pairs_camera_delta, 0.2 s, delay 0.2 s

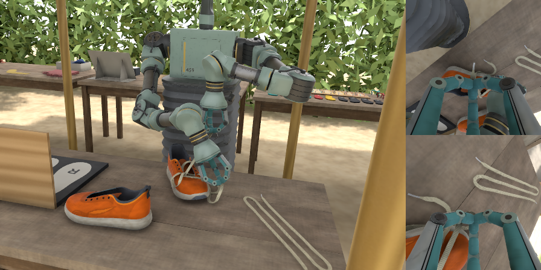R 60 156 1073, 44 90 5, -2 7 -100, 0, tips 0 -6 134, 7 5 134, -5 4 135. L 33 -11 1178, -4 95 32, 95 14 -28, 0, tips 0 6 134, 6 -4 134, -5 -4 134. Base. Camera 535, 5 -95 -32

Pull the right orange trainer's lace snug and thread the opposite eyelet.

R: position x=+1 y=+1 z=+0 grip=+6 thumb thumb_x=+0 thumb_y=-7 thumb_z=-2 index index_x=+4 index_y=+2 index_z=-2 middle middle_x=-6 middle_y=+3 middle_z=-3 | L: position x=+0 y=+0 z=+0 thumb thumb_x=+0 thumb_y=-6 thumb_z=-5 index index_x=-8 index_y=+5 index_z=-6 middle middle_x=+7 middle_y=+5 middle_z=-6 | base forward=+0 left=+0 turn_left=+0.0
